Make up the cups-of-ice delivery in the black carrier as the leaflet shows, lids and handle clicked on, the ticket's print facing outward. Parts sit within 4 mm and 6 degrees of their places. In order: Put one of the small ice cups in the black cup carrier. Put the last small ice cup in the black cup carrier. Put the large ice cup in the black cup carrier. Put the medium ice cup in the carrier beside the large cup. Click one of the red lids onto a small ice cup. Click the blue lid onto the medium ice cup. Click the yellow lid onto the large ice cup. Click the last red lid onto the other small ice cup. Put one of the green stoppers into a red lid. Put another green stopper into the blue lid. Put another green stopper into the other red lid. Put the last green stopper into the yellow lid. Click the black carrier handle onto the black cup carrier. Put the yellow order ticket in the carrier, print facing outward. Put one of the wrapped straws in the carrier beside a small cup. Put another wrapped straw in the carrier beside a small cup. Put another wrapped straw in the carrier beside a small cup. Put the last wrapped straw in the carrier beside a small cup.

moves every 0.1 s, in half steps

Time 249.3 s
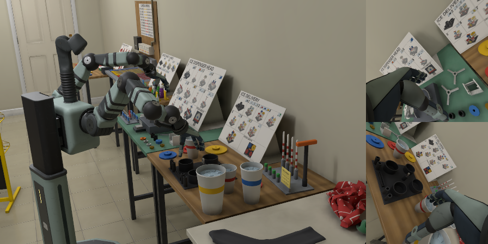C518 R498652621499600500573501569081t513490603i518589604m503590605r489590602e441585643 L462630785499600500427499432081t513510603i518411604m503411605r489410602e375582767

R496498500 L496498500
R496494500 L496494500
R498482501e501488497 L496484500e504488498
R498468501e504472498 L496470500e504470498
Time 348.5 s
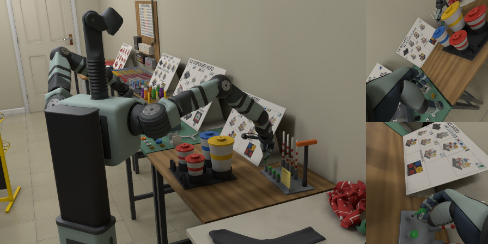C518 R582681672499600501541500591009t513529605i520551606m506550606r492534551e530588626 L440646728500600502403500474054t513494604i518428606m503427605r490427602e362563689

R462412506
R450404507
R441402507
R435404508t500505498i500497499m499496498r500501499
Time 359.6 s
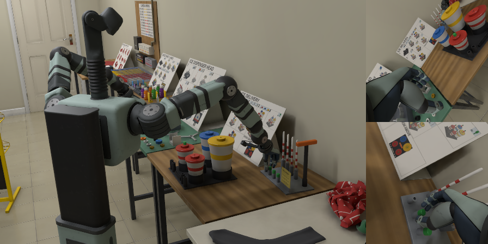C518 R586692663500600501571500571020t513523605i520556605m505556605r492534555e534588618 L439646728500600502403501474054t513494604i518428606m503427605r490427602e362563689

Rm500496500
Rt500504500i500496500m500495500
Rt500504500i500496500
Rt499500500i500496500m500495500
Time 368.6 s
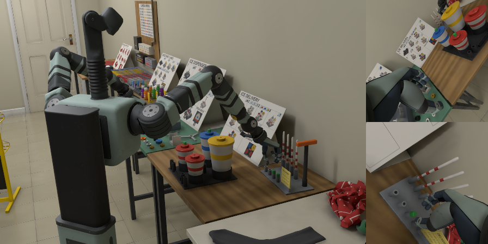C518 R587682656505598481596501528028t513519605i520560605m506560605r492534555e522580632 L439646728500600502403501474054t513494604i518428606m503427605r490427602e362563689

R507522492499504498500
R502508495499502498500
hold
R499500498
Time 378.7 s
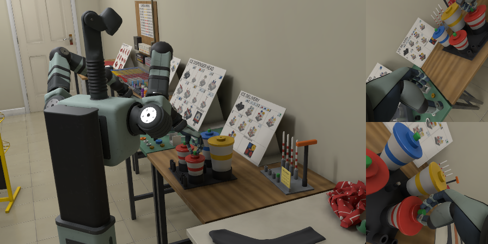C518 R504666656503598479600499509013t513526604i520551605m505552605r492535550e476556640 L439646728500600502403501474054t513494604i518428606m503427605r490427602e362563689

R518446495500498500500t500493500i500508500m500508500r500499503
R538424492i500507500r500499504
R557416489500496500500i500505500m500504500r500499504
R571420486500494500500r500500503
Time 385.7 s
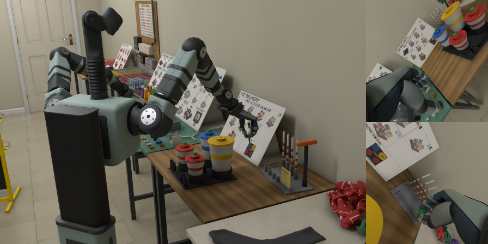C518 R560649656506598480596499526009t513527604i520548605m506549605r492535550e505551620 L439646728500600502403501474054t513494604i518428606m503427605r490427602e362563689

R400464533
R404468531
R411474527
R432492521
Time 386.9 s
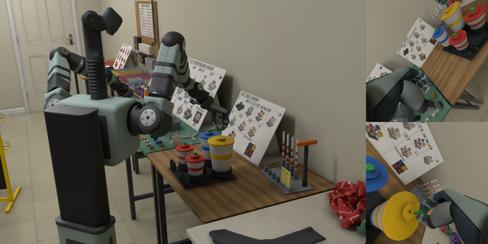C518 R533645665505598480597500526009t513527604i520548605m506549605r492535550e488546624 L439646728500600502403501474054t513494604i518428606m503427605r490427602e362563689

R501500497
hold
R501500497
hold
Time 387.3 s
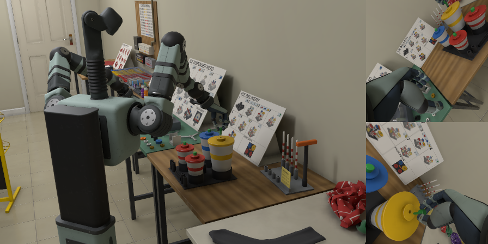C518 R533645666505598480597500526008t512528604i520548605m505549605r492535550e488546624 L439646728500600502403501474054t513494604i518428606m503427605r490427602e362563689

hold
R501502502
R501506506
R500508504
hold
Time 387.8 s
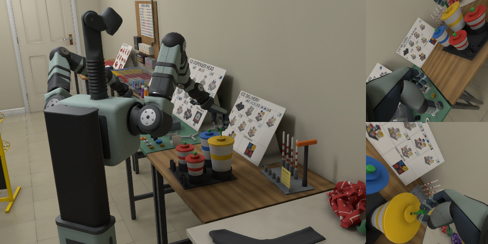C518 R534646667505598480597500526008t512528604i520548605m505549605r492535550e489547626 L439646728500600502403501474054t513494604i518428606m503427605r490427602e362563689

hold
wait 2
R501500497
hold
R501502497
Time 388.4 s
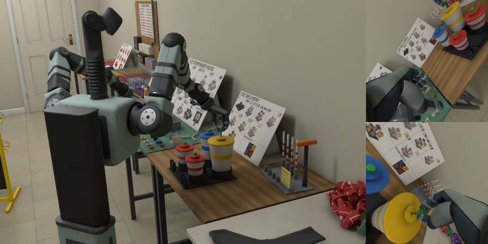C518 R534646667505598480597500526008t512528604i520548605m505549605r492535550e489548626 L439646728500600502403501474054t513494604i518428606m503427605r490427602e362563689

R501504497
R501504497
R501506497
R499508498
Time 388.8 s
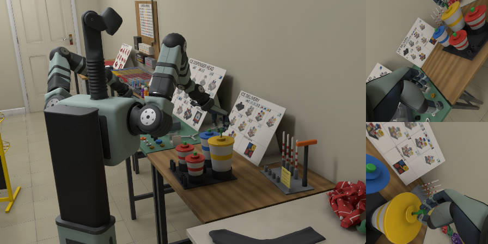C518 R534647667505598480597500526008t512528604i520548605m505549605r492535550e489548627 L439646728500600502403501474054t513494604i518428606m503427605r490427602e362563689

R498512496
R498516496
R499518498e513514512
R499518498
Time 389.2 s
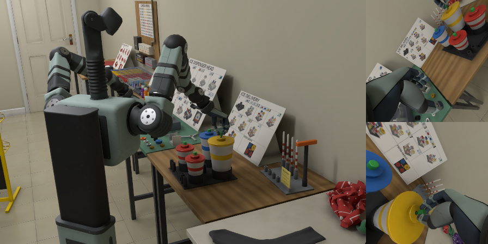C518 R534651667505598480597500526008t512528604i520548605m505549605r492535550e490550628 L439646728500600502403501474054t513494604i518428606m503427605r490427602e362563689

R501512497
hold
R501500497
hold
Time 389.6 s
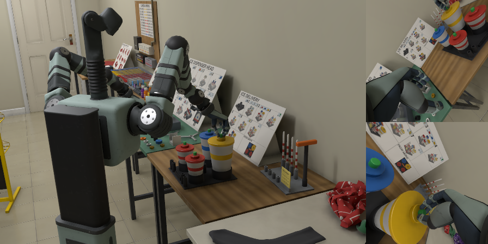C518 R534652667505598480597500526009t512528604i520548605m505549605r492535550e491551629 L439646728500600502403501474054t513494604i518428606m503427605r490427602e362563689

hold
hold
hold
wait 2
Rt500503500i500499500m500498499
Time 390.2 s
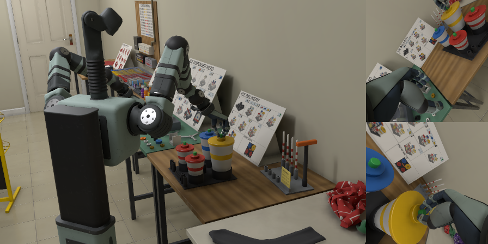C518 R534652667505598480597500526009t512527604i520548605m505549605r492535550e491551629 L439646728500600502403501474054t513494604i518428606m503427605r490427602e362563689

R501498497t499500500i500499500m500499500
Rt500499500i500501500m500501500
hold
R500498496t500499500i500502500m500502500
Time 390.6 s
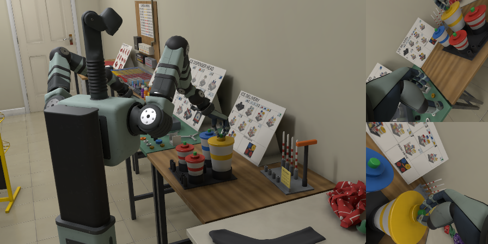C518 R534652667505598480597500526011t512526604i520548605m505550606r492535550e491551629 L439646728500600502403501474054t513494604i518428606m503427605r490427602e362563689

R503494496i500502500m500502500
R510472493502500499500t500495500i500505500m500505500
R525450487t500492500i500510500m500510500r500499503
R554448475503500501500t501489500i500513500m500512500r500499504
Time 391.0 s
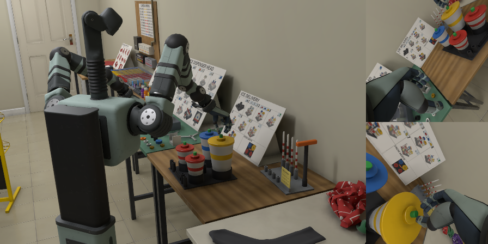C518 R536647666506598481597499526021t512521604i520554605m505555606r492535550e491548625 L439646728500600502403501474054t513494604i518428606m503427605r490427602e362563689

R583458465506500504500t501488500i500513500m500512500r500499504
R601476460508498503500t500488500i500512500m500511500r500500503
R606490457507498501500t500488500i500512500m500511500r500500502
R606496457507500501500t500491500i500510500m500509500
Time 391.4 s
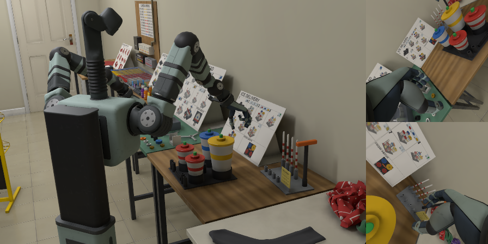C518 R553641659504599485596500527046t512509605i520568605m505568606r492534554e502547614 L439646728500600502403501474054t513494604i518428606m503427605r490427602e362563689

R604496458507500501500t500495500i500506500
R604496457507500501500t500499500
R604496457507500501500
R604496457507500501500
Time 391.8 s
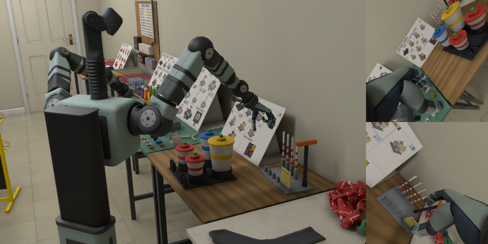C518 R579641650503600491596500527060t512503605i520575605m505575606r492534555e514551605 L439646728500600502403501474054t513494604i518428606m503427605r490427602e362563689

R602496457507500501500
R602496457508500503500
R602496457508500503500
R598500459507500501500
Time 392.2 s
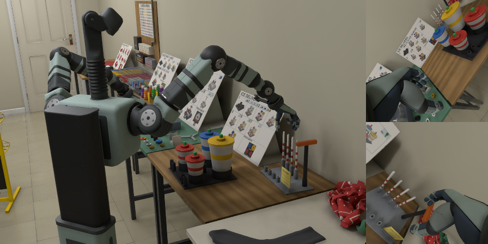C518 R601640641501600496596501527060t512503605i520576605m505575606r492534555e524559600 L439646728500600502403501474054t513494604i518428606m503427605r490427602e362563689

R591504463506500499500
R569510472504498500500
R542514481504498500500
R520510490
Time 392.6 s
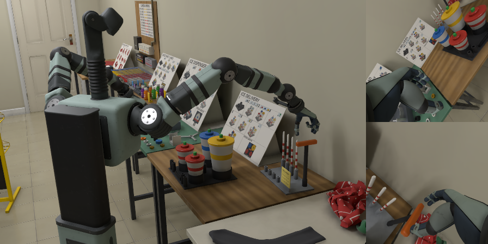C518 R617643635500600499596500528060t512503605i520576605m505575606r492534555e532568598 L440646728500600502403500474054t513494604i518428606m503427605r490427602e362563689

R506504495
hold
R497498499
hold
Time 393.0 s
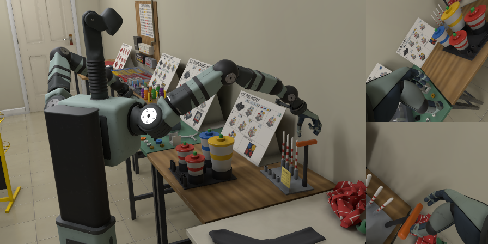C518 R618644635500600500596500528060t512503605i520576605m505575606r492534555e533570598 L439646728500600502403501474054t513494604i518428606m503427605r490427602e362563689

hold
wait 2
R494496501
R492496502
hold
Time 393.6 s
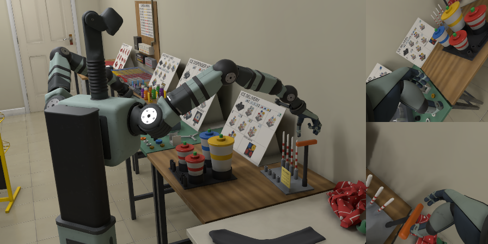C518 R617644635500600500596500528060t512503605i520576605m505575606r492534555e533570598 L439646728500600502403501474054t513494604i518428606m503427605r490427602e362563689

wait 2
Rt500498500i500503500m500501500
Rt500488499i499514497m500509498r499500508
Rt500477494i498525491m499519495r498512530
Rt499472488i498527488m499528490r497548541
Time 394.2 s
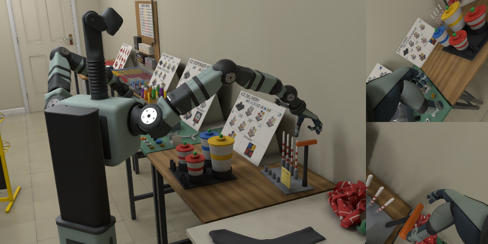C518 R617644635500600500596500528081t512487602i519594600m505588603r491537575e533569598 L439646728500600502403501474054t513494604i518428606m503427605r490427602e362563689

Rt500477486i498521487m499526488r498573524
Rm499517490r500561505
Rt501494494m499509494
Rt501498497r500514493
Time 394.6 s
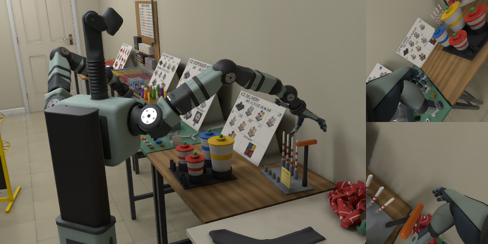C518 R617644635500600500596500528081t512469590i517609590m503610592r490605591e533570598 L439646728500600502403501474054t513494604i518428606m503427605r490427602e362563689

Rt500500499m500499500r500503499
R496508497t500504503i500497503m500495504r500497503
R497522495499500503500t500507506i500493506m500491506r500491507
R499532494t500510508i500490508m500489508r500489508
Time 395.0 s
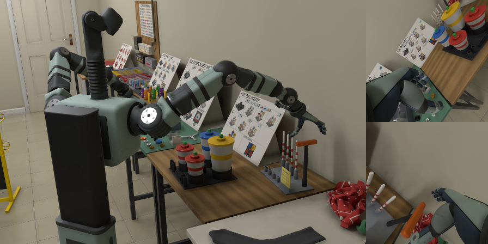C518 R617647635499600500596501528081t513473593i517605594m503604596r490603595e533571598 L439646728500600502403501474054t513494604i518428606m503427605r490427602e362563689

R499534498t500510507i500489508m500489508r500488508
R497526499t500507505i500488508m500489508r500488506
R497512499t500505503i500488507m500489506r500488504
Rt500504502i500489505m500488503r500489502
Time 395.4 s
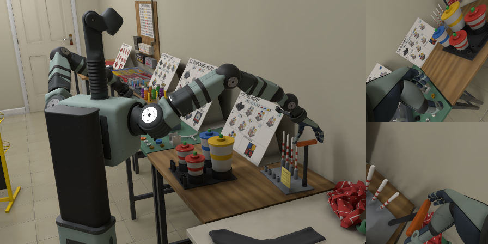C518 R618652635499600499596501528081t513483600i517591603m503591605r490588602e535574599 L440646728500600502403501474054t513494604i518428606m503427605r490427602e362563689

Rt500505503i500489503m500488501r500493501
Rt500507504i500491502m500495500r500495500
Rt500502501i500497501m499500500r500496500
Rt500512503i500493502m500497501
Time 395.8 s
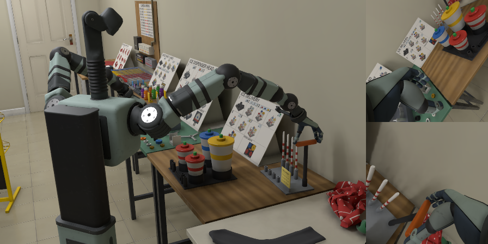C518 R618652635499600500596501528081t512483600i517585605m503585605r490581602e535574599 L439646728500600502403501474054t513494604i518428606m503427605r490427602e362563689

Rt501525505i500485503m500493501
Rt501532505i500480502m500490500
Rm500490500
Rt501536505i499475500m500485499r500497500
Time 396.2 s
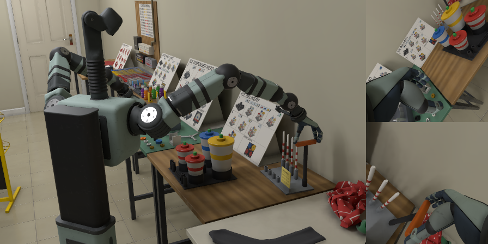C518 R617652635499600499596502528081t512485602i518583606m503583606r490580602e535574599 L439646728500600502403501474054t513494604i518428606m503427605r490427602e362563689

Rt501538503i499476499r500494500
hold
R496482497
R497458499
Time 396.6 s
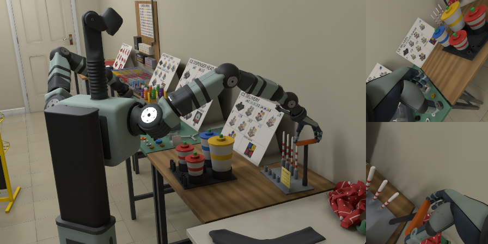C518 R617650635498600499596502528081t513486602i517583605m503583605r490574602e535573599 L440646728500600502403500474054t513494604i518428606m503427605r490427602e362563689

R497436499
R496426497501498497500
R487418502501488497500
R477410507499476498500
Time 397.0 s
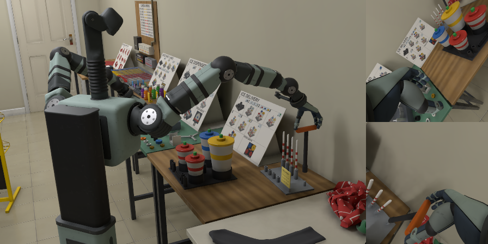C518 R616634635499600500594501534081t513487602i517583605m503584605r490574602e531567597 L439646728500600502403501474054t513494604i518428606m503427605r490427602e362563689

R453418517500468500500
R424438527500468500500
R406450536500468500500
R402454536499468498500
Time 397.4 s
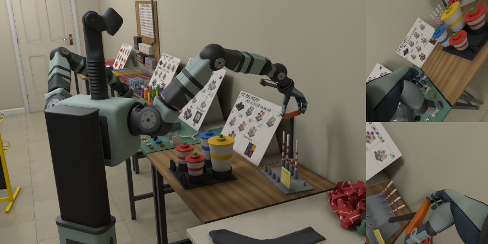C518 R601621642500600499583501555081t513487602i517583605m503584605r490574602e522555591 L439646728500600502403501474054t513494604i518428606m503427605r490427602e362563689

R403456538500468500500e458458474
R403458538500470500500e460466478
R404458537500470500500t500535502i500475500m501484499e453464490
R404458537500468500500e436458519
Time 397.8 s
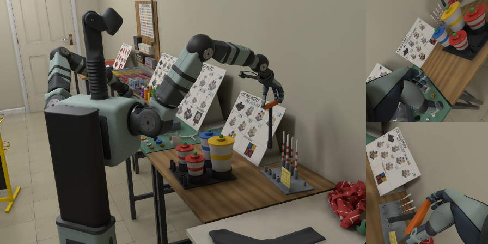C518 R581613650500600500569500573081t513487602i517584605m503584605r490574602e512546587 L440646728500600502403500475054t513494604i518428606m503427605r490427602e362563689

R403458538498468501500e422456542
R401458539498468501500e421464547
R401458539501468502500e425474542
R403460538501470502500e430480540
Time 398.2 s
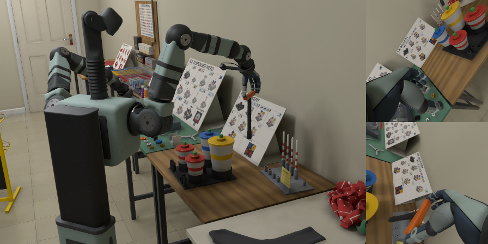C518 R560604658500600499550500587081t513488602i518584604m504585605r490574602e495538595 L439647728500600502403501474054t513494604i518428606m503427605r490427602e362563689

R403466538500470500500e436486537
R403472538500468500500t499533502i499473500m500482499e441492534
R399480540501468502500e446496532
R399488540501468502500e450498530
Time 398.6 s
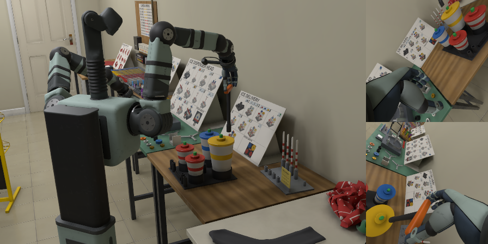C518 R539599667501600499529501596081t513488602i517584604m503584605r490574602e481536602 L439646728500600502403501474054t513494604i518428606m503427605r490427602e362563689

R399500540500468500500e455502527
R399510540500466500500e461504524
R408528535500466500500e474506524
R421548529500464500500e489508528
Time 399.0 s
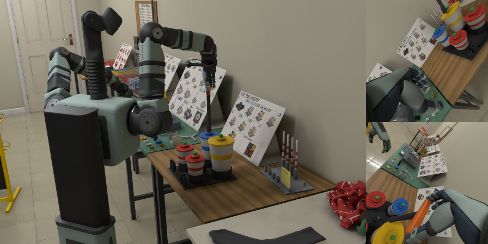C518 R519603675501600499505501600081t513488602i517584604m503584605r490574602e471536606 L439646728500600502403501474054t513494604i518428606m503427605r490427602e362563689

R441574521499464503500e510512538
R464592514499464503500
R483598506500466500500
R496596500500470500500t499532503
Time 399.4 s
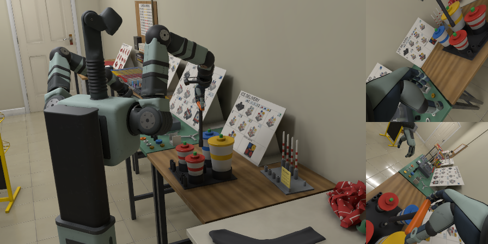C518 R512622678501600499479501598081t513488602i517584604m503584605r490574602e476539615 L439646728500600502403501474054t513494604i518428606m503427605r490427602e362563689

R501576497500478500500
R500550496500486500500
R500526496502492499500
R498510496
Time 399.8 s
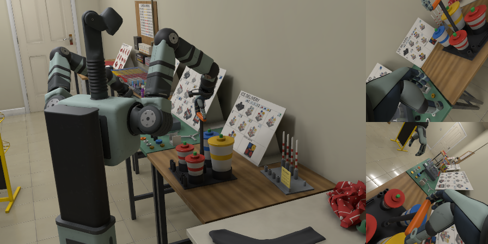C518 R512632678501600500470500595081t513487602i517583604m503584605r490574602e483543621 L439646728500600502403501474054t513494604i518428606m503427605r490427602e362563689

R498504496
R499500498
hold
hold
Rt499532503m500484500
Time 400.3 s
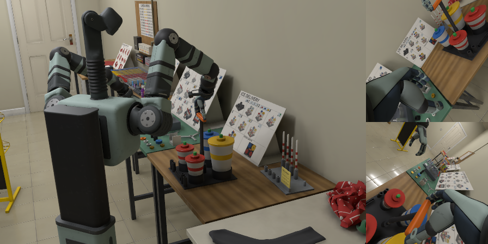C518 R512632678501600500470501595081t513487602i517583604m503583605r490574602e483543621 L439646728500600502403501474054t513494604i518428606m503427605r490427602e362563689

hold
hold
hold
R501500497
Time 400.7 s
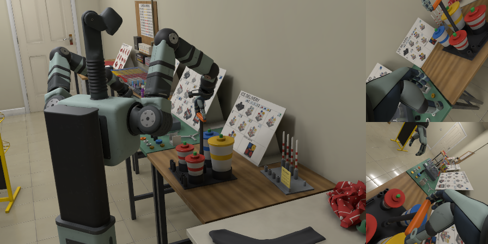C518 R512632678501600500470501595081t513487602i517583604m503584605r490574602e483543621 L439646728500600502403501474054t513494604i518428606m503427605r490427602e362563689

R503500496
hold
hold
R496496496496494497500
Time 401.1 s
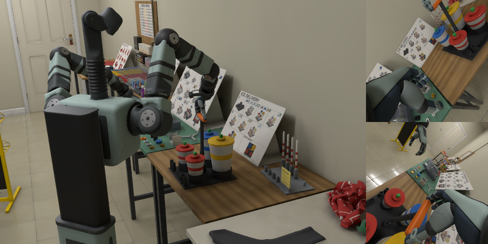C518 R513633678501600499469501595081t513487602i517583604m503584605r490574602e483543621 L439646728500600502403501474054t513494604i518428606m503427605r490427602e362563689

R493492495494492492500
R494494496496494493500t499531503i500474500
hold
R499500498
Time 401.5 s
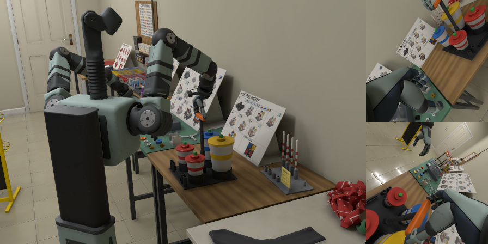C518 R512632678505600497466504594081t513487602i518583604m503584605r490574602e481543622 L439646728500600502403501474054t513494604i518428606m503427605r490427602e362563689

hold
hold
hold
R499502498509496495500
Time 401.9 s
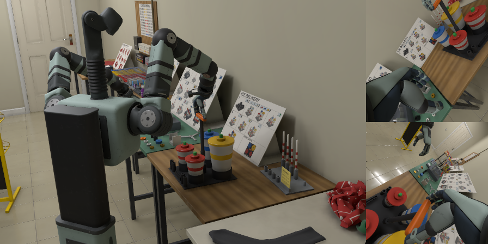C518 R512632678505600498466504594081t513487602i518583604m503584605r490574602e481543622 L439646728500600502403501474054t513494604i518428606m503427605r490427602e362563689

R498504501516494492500t498530503
R499506498512496494500
R499508498
R499512498
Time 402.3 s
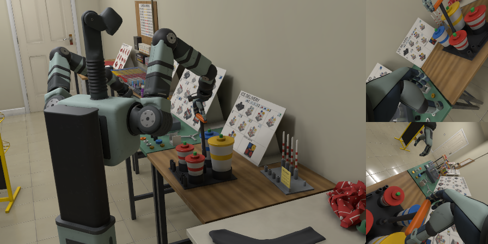C518 R512634678509599505463498593081t512487602i518583604m503584605r490574602e481543622 L439646728500600502403501474054t513494604i518428606m503427605r490427602e362563689

R499514498
hold
Rt500529503i499473500m500483500
hold
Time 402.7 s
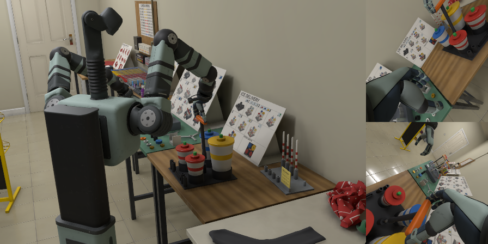C518 R512635678509600505463498593081t512487602i518583604m503584605r490574602e482544623 L439646728500600502403501474054t513494604i518428606m503427605r490427602e362563689

hold
R499488498
R499476498
R499476498
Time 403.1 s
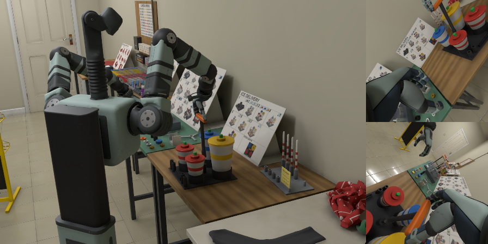C518 R512633679509599505463498593081t513487602i517583604m503583605r490574602e481543621 L439646728500600502403501474054t513494604i518428606m503427605r490427602e362563689

R500484496
hold
hold
hold
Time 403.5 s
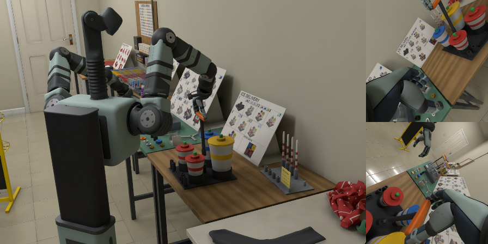C518 R512631678509599505463498593081t513487602i517583604m503583605r490574602e480542620 L439646728500600502403501474054t513494604i518428606m503427605r490427602e362563689

R499498498492504502500
R498498496487508505500
R496500497491506505500
R499502498496502502500
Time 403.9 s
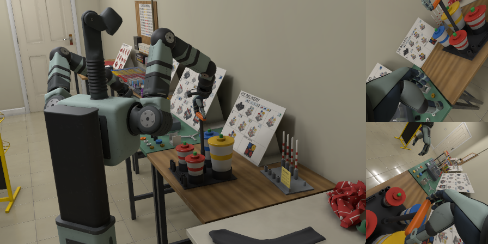C518 R512632678506600498467503594081t513487602i517583604m503583605r490574602e480543621 L439646728500600502403501474054t513494604i518428606m503427605r490427602e362563689

hold
hold
R498498496
hold
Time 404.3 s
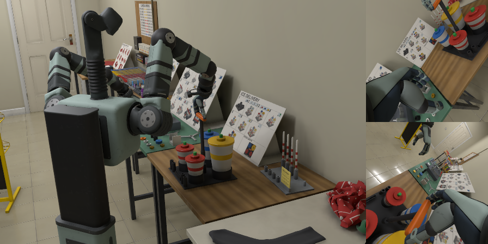C518 R512632678506600498467504594081t513487602i517583604m503583605r490574602e480543621 L439646728500600502403501474054t513494604i518428606m503427605r490427602e362563689

hold
hold
R497502499
R496504497
R496508497
